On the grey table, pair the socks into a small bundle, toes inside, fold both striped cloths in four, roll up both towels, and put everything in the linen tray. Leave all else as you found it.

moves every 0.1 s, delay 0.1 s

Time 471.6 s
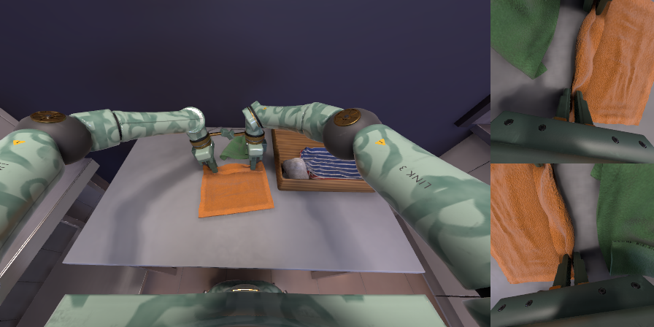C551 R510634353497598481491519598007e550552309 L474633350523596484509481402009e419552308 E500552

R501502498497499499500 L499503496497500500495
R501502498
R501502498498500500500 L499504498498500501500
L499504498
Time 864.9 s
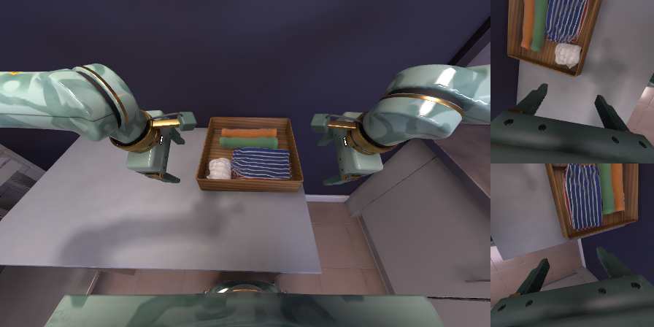C551 R552580317493594534501466594090e620507275 L462580318509593534499535406090e385524286 E500552

hold
hold
hold
hold
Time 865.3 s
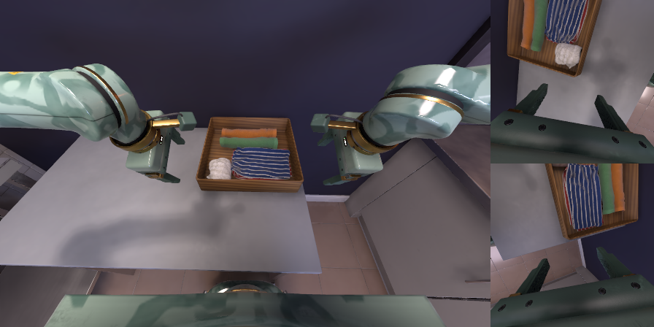C551 R552580317493594534501466594090e620507275 L462580318509593534499535406090e385524286 E500552

hold
hold
hold
hold
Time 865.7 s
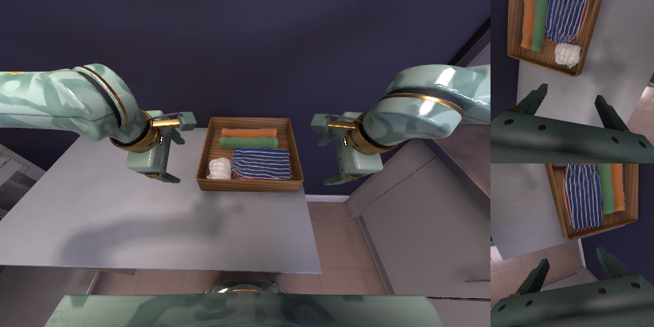C551 R552580317493594534501466594090e620507275 L462580318509593534499535406090e385524286 E500552

done
